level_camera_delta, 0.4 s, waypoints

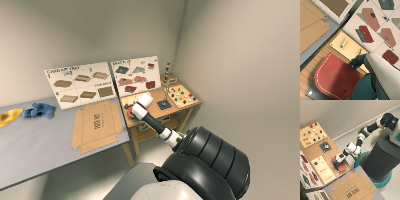R -69 581 475, 0 100 2, -39 -2 92, 85, tips 15 -3 124, 24 97 125, 7 97 125, -11 43 56, -22 42 51. Base. Head -47 43. Camera 1434, 2 71 71, 100 -3 0

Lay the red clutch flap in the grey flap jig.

R500502500498500499485t502519502i499489501m500490500r500500500l500500500 B500500500
